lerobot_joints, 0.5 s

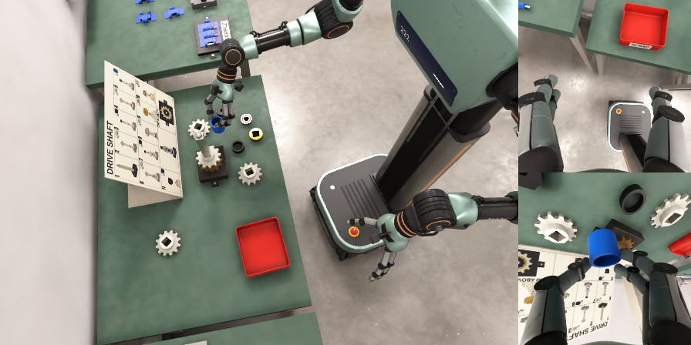R joints 9 19 78 46 -61 -125, 574 -291 125, 48 36 -80, -44 89 14, 35, tips 0 -27 146, 12 29 147, -12 21 145. L joints -39 24 138 9 -68 109, 330 279 203, 50 0 -87, 0 -100 0, 126, tips 0 75 145, 12 -74 147, -12 -74 147. Torso joints 858. Base. Camera 584 381 1155, -7 -39 -92, -94 34 -7
{"right_j1.pos": 9.2, "right_j2.pos": 19.5, "right_j3.pos": 77.9, "right_j4.pos": 46.2, "right_j5.pos": -61.1, "right_j6.pos": -125.0, "right_grip.pos": 27, "right_thumb_x.pos": 0.0, "right_thumb_y.pos": -27.0, "right_thumb_z.pos": 145.6, "right_index_x.pos": 11.5, "right_index_y.pos": 28.7, "right_index_z.pos": 146.7, "right_middle_x.pos": -11.5, "right_middle_y.pos": 20.7, "right_middle_z.pos": 145.1, "left_j1.pos": -39.3, "left_j2.pos": 23.8, "left_j3.pos": 138.3, "left_j4.pos": 9.0, "left_j5.pos": -67.5, "left_j6.pos": 108.9, "left_grip.pos": 100, "left_thumb_x.pos": 0.0, "left_thumb_y.pos": 75.1, "left_thumb_z.pos": 145.4, "left_index_x.pos": 11.5, "left_index_y.pos": -74.1, "left_index_z.pos": 146.5, "left_middle_x.pos": -11.5, "left_middle_y.pos": -74.1, "left_middle_z.pos": 146.5, "t1.pos": 857.6, "forward.pos": 0.0, "left.pos": 0.0, "turn_left.pos": 0.0}

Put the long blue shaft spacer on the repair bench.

{"right_j1.pos": 12.1, "right_j2.pos": 17.0, "right_j3.pos": 60.8, "right_j4.pos": 50.6, "right_j5.pos": -51.4, "right_j6.pos": -137.8, "right_grip.pos": 16, "right_thumb_x.pos": 0.0, "right_thumb_y.pos": -18.9, "right_thumb_z.pos": 143.0, "right_index_x.pos": 11.5, "right_index_y.pos": 19.4, "right_index_z.pos": 144.6, "right_middle_x.pos": -11.5, "right_middle_y.pos": 20.1, "right_middle_z.pos": 144.8, "left_j1.pos": -39.3, "left_j2.pos": 23.8, "left_j3.pos": 138.3, "left_j4.pos": 8.9, "left_j5.pos": -67.5, "left_j6.pos": 108.9, "left_grip.pos": 100, "left_thumb_x.pos": 0.0, "left_thumb_y.pos": 75.2, "left_thumb_z.pos": 145.4, "left_index_x.pos": 11.5, "left_index_y.pos": -74.1, "left_index_z.pos": 146.5, "left_middle_x.pos": -11.5, "left_middle_y.pos": -74.1, "left_middle_z.pos": 146.5, "t1.pos": 857.7, "forward.pos": 0.0, "left.pos": 0.1, "turn_left.pos": 0.0}
